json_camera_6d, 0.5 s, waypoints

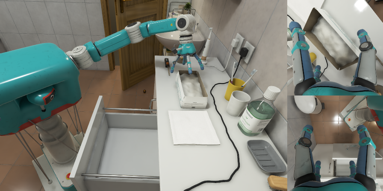R -487 99 451, -2 77 64, 73 -43 53, 126, tips 0 -73 123, 72 0 123, 0 72 123, -72 0 123. L 214 -129 818, 13 92 37, -99 9 11, 126, tips 0 73 123, 92 0 112, 0 -73 123, -95 0 110. Camera 1402, 2 -77 -64
{"right": {"position": [-0.487, 0.099, 0.451], "rotation": [-0.684, -0.478, 0.551, 0.729, -0.430, 0.532], "gripper": 0.126, "thumb": [0.000, -0.073, 0.123], "index": [0.072, 0.000, 0.123], "middle": [0.000, 0.072, 0.123], "ring": [-0.072, 0.000, 0.123]}, "left": {"position": [0.214, -0.129, 0.818], "rotation": [-0.073, 0.377, -0.923, -0.989, 0.089, 0.114], "gripper": 0.126, "thumb": [0.000, 0.073, 0.123], "index": [0.092, 0.000, 0.112], "middle": [0.000, -0.073, 0.123], "ring": [-0.095, 0.000, 0.110]}}

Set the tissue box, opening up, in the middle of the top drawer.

{"right": {"position": [-0.487, 0.099, 0.451], "rotation": [-0.685, -0.478, 0.550, 0.729, -0.430, 0.533], "gripper": 0.126, "thumb": [0.000, -0.073, 0.123], "index": [0.072, 0.000, 0.123], "middle": [0.000, 0.072, 0.123], "ring": [-0.072, 0.000, 0.123]}, "left": {"position": [0.238, -0.140, 0.826], "rotation": [-0.073, 0.364, -0.929, -0.990, 0.087, 0.112], "gripper": 0.126, "thumb": [0.000, 0.073, 0.123], "index": [0.096, 0.000, 0.108], "middle": [0.000, -0.073, 0.123], "ring": [-0.097, 0.000, 0.108]}}
